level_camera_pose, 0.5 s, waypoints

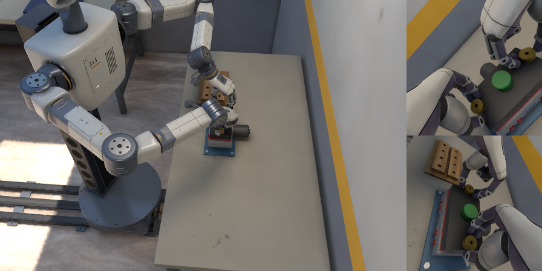R 70 1034 880, 0 100 -1, 48 0 88, 28, tips 15 25 124, 23 68 125, 6 68 125, -10 39 63, -21 40 57. L 80 1036 1011, 0 100 0, -95 0 33, 27, tips 15 -25 124, 24 -68 125, 6 -68 125, -10 -39 63, -21 -38 57. Base. Camera 1144, 0 77 63, 100 0 0
R518758470500600499548500588028t500500500i500500500m500500500r500500500l500500500 L520759503500600500405500533027t500500500i500500500m500500500r500500500l500500500 B500500500

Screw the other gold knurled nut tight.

R518759470500600500483500599027t499500500m500499500r500501502l500500502 L520759503500600500405500467027t500502500r500499502l500499501
